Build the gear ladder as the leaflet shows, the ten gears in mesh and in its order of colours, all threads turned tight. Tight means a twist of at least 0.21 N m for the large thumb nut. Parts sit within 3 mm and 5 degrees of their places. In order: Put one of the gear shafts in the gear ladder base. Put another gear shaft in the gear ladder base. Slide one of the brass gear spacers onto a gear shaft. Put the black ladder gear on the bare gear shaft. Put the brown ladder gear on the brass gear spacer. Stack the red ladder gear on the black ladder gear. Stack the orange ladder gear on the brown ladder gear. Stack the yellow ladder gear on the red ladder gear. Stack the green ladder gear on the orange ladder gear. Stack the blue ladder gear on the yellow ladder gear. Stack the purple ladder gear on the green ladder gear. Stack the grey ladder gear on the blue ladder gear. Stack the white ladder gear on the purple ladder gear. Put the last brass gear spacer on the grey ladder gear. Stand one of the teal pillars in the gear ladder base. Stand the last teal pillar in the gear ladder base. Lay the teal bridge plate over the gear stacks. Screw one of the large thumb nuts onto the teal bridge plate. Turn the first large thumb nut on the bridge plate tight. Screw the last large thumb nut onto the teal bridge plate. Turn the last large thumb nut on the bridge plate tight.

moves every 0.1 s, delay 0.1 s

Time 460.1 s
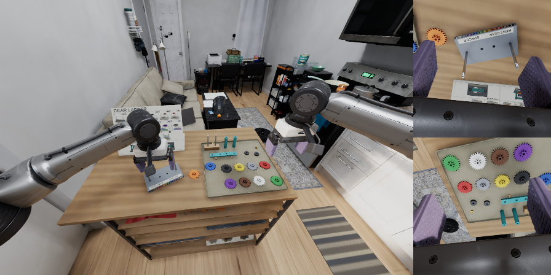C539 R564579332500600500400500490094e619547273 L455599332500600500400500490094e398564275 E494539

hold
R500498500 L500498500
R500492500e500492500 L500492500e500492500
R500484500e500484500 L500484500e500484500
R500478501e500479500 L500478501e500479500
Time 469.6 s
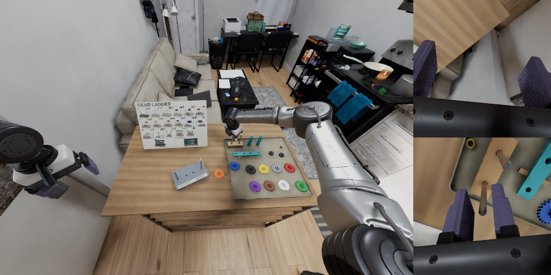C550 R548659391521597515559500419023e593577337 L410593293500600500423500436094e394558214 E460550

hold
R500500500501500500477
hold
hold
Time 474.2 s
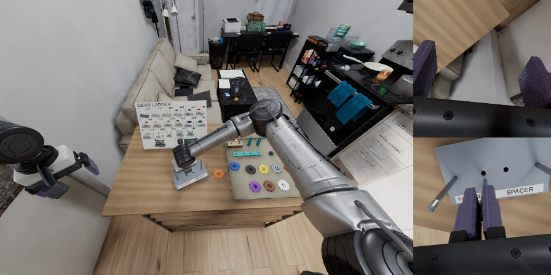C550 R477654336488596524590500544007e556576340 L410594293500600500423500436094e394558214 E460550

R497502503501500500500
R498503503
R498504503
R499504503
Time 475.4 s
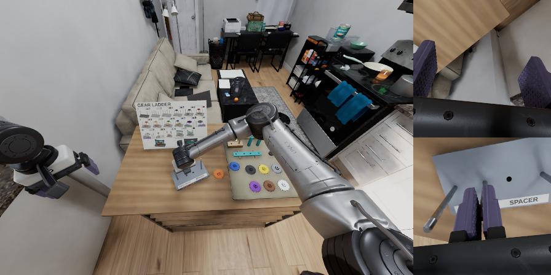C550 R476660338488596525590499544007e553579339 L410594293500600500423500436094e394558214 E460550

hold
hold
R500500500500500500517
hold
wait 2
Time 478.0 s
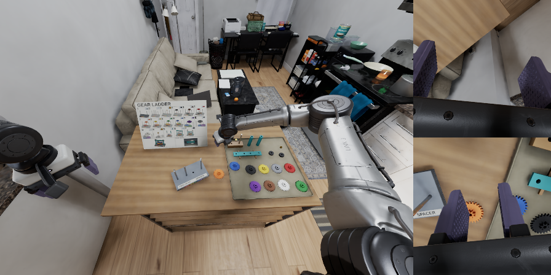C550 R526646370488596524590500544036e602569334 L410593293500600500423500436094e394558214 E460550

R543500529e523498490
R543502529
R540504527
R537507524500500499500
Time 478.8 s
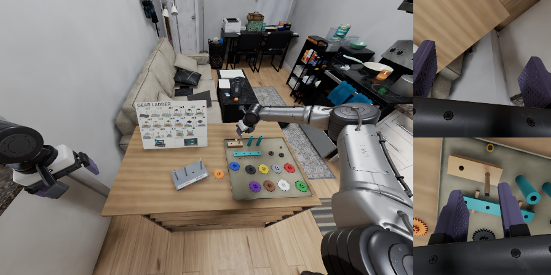C550 R558649391489596524590500544036e616571328 L410593293500600500423500436094e394558214 E460550

hold
hold
R499505500500500500488
R498512500
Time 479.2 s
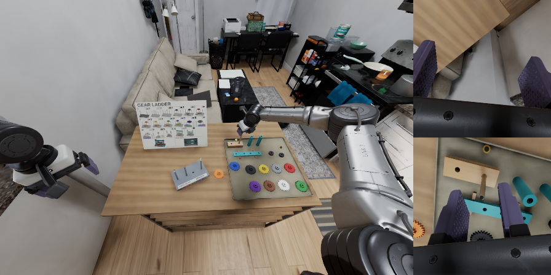C550 R558650391489596524590500544036e616571328 L410593293500600500423500436094e394558214 E460550

R498516500
R498516500
R499513500
R500509500
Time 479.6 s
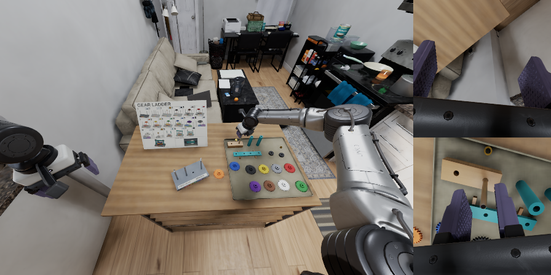C550 R558656392489596524590500544025e613573329 L410593293500600500423500436094e394558214 E460550

R500504500
R500501500
hold
R500500500500500500476
hold
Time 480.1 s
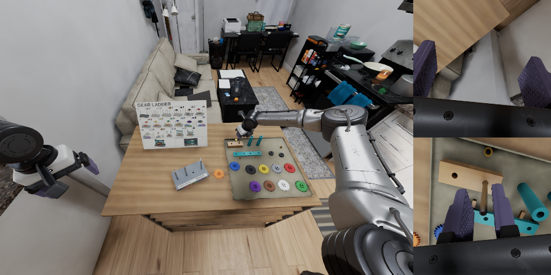C550 R558659392489596524590500544024e612574330 L410593293500600500423500436094e394558214 E460550

hold
hold
hold
hold
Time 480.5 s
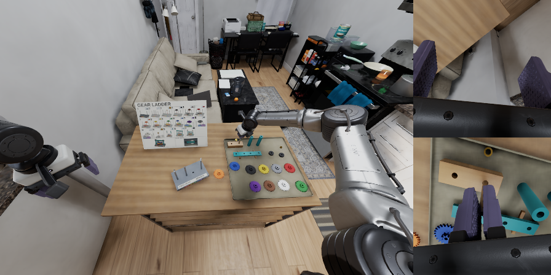C550 R558659392489596524590500544007e612574330 L410593293500600500423500436094e394558214 E460550

R500496500
R500489500
R500480501e504491499
R500474502
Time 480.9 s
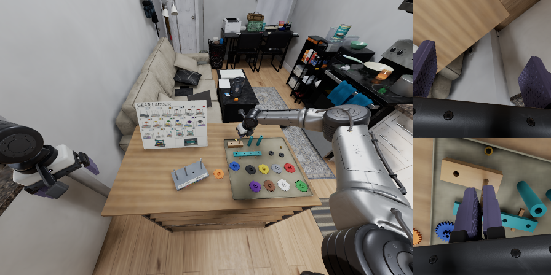C550 R558655391489596524590500544007e613573329 L410593293500600500423500436094e394558214 E460550

R500476505
R499485511
R498499516
R496514520
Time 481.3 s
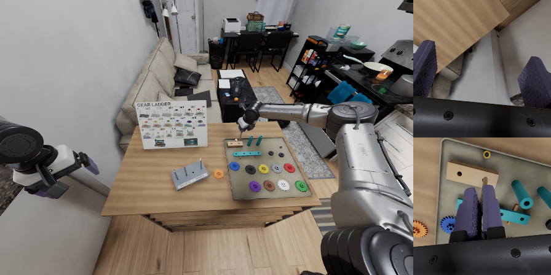C550 R557647395489596524590500544007e614570329 L410593293500600500423500436094e394558214 E460550

R498521516
R499518509
R500510503
R500504501
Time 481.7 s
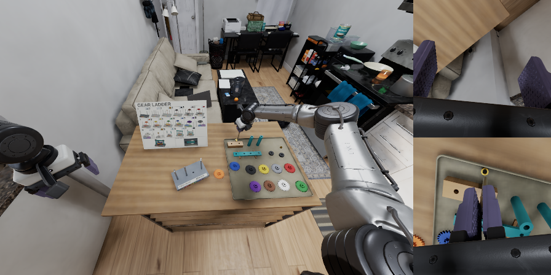C550 R557655401489597524590500544007e607573332 L410593293500600500423500436094e394558214 E460550

hold
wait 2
R500500500
R499501502
R498502504
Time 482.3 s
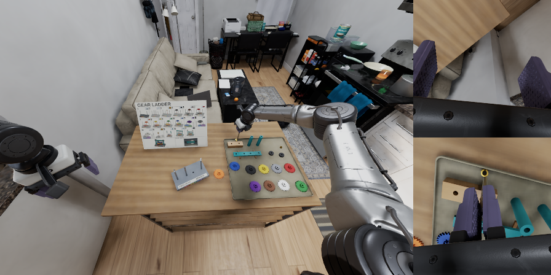C550 R557655401489596524590500544007e607574332 L410593293500600500423500436094e394558214 E460550

R497502504
R498503503
R499504502
R500505501
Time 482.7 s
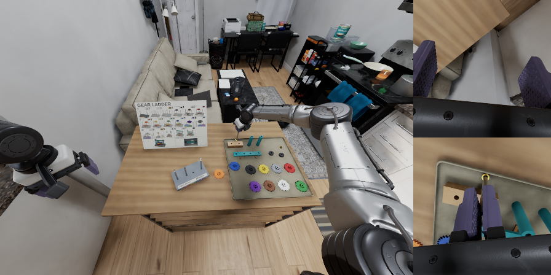C550 R556657402489596524590500544007e605574333 L410593293500600500423500436094e394558214 E460550

R500504501
R500503500
hold
hold
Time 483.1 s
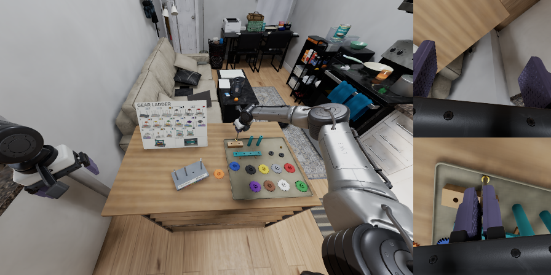C550 R555658403489596524590500544007e604575334 L410593293500600500423500436094e394558214 E460550

hold
R503500497
R507500493499500500500
R514500493
R520500495
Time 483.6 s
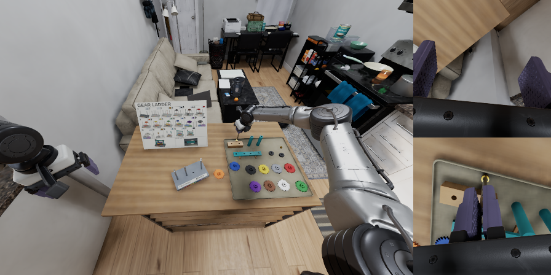C550 R557658401489597523590500544007e606575333 L410593293500600500423500436094e394558214 E460550

R525500497
R527500498
R528500498
R528500498
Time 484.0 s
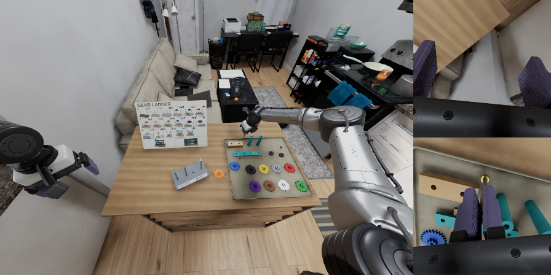C550 R567658399489597523590500544007e613575329 L410593293500600500423500436094e394558214 E460550

R527500495
R525500491
R522500485
R519500480
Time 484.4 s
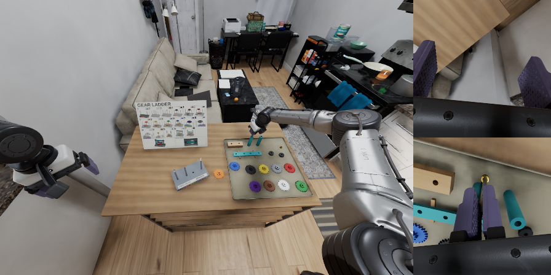C550 R577658398488597523590500544007e620574325 L410593293500600500423500436094e394558214 E460550

R517500477
R516500476
R517500477
R517500478
